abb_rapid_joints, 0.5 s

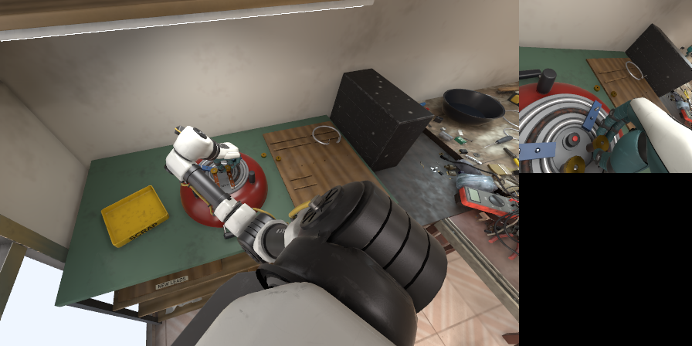R joints 22 7 87 -32 -108 81, 449 -384 141, -1 0 -100, -8 -100 0, 15, tips 15 31 124, 24 62 125, 6 61 124, -10 40 62, -21 40 55. Torso joints 455. Base. Head -51 51. Camera 40 -63 732, 40 -49 -78, -78 -63 0
MoveAbsJ [21.6,7.2,86.8,-32.1,-107.5,81.4], vmax, fine, tool0;
g_MoveTo 15.1;
Set_thumb [15.2,31.4,123.8];
Set_index [23.8,61.9,125.3];
Set_middle [6.2,61.2,124.5];
Set_ring [-9.7,40.2,61.7];
Set_little [-21.0,39.7,55.4];
Set_torso [455.0];
Set_base [0.0,0.0,0.0];
Set_head [-51.0,50.9];

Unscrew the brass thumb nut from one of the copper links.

MoveAbsJ [5.6,20.8,108.5,-2.3,-84.9,39.4], vmax, fine, tool0;
g_MoveTo 0.0;
Set_thumb [18.0,58.6,112.9];
Set_index [21.4,47.9,120.3];
Set_middle [5.1,48.3,119.5];
Set_ring [-9.7,40.7,57.3];
Set_little [-20.9,40.1,52.4];
